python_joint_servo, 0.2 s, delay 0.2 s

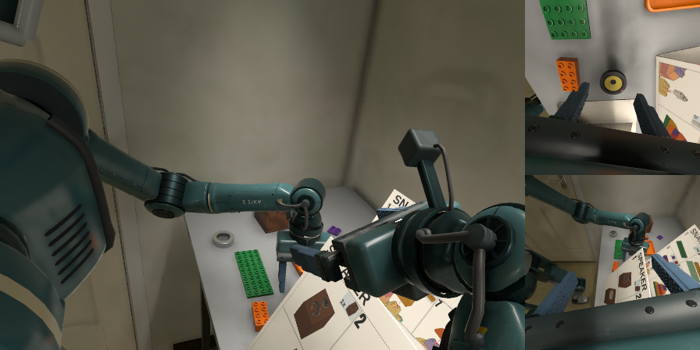R joints 53 45 -25 110 -68 84 -45, 418 -121 411, -1 85 -52, 98 12 17, 110. L joints 42 16 -40 78 -135 100 106, 508 120 80, -4 -15 -99, 94 -33 1, 67. Torso joints 435. Base. Camera 198 -415 672, 32 82 -47, 94 -33 6
right.servo_j([0.919, 0.789, -0.436, 1.916, -1.179, 1.474, -0.793])
right.gripper.move(0.110)
left.servo_j([0.731, 0.283, -0.692, 1.353, -2.349, 1.742, 1.844])
left.gripper.move(0.067)
torso.move(0.435)
base.move(0.000, 0.000, 0.000)

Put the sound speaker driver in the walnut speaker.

right.servo_j([0.914, 0.790, -0.435, 1.917, -1.180, 1.472, -0.797])
left.servo_j([0.735, 0.287, -0.708, 1.341, -2.326, 1.731, 1.868])
torso.move(0.437)
